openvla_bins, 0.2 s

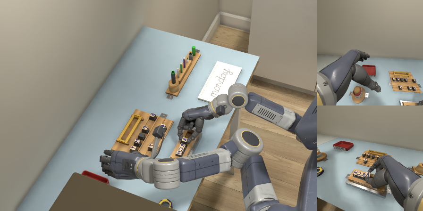R 93 113 1830, -30 89 34, -91 -38 19, 5, tips 16 33 124, 16 61 126, 7 45 64, -10 42 56, -22 41 51. L -93 146 1521, -1 1 100, 100 9 1, 96, tips 15 12 123, 21 -106 124, 4 -106 125, -13 -107 122, -28 -104 102. Camera 1545, -6 -64 -77

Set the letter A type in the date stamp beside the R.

132 130 128 129 129 126 0 128 128 128 128 128 128 128 128 128 128 128 128 128 128 128 128 128 128 128 128 128 255 128 128 128 128 128 128 128 128 128 128 128 128 128 128 128
